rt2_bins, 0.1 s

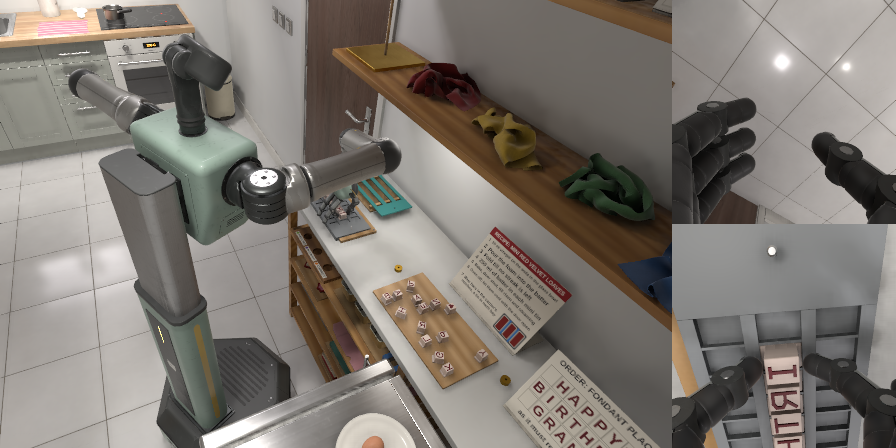R 547 -119 70, -5 1 -100, -91 41 5, 28, tips 0 -24 144, 23 84 142, 0 21 146, -23 86 141. L 250 700 -5, -1 0 -100, -19 98 0, 40, tips 0 29 145, 23 -28 147, 0 -28 147, -23 -28 147. Base. Camera -474 -857 1104, 60 45 -66, 64 -76 6

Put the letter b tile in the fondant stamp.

0 128 128 130 128 128 128 191 128 128 128 128 130 127 128 129 129 128 130 126 128 128 128 128 128 128 174 128 128 128 128 128 128 128 128 128 128 128 128 128 128 128
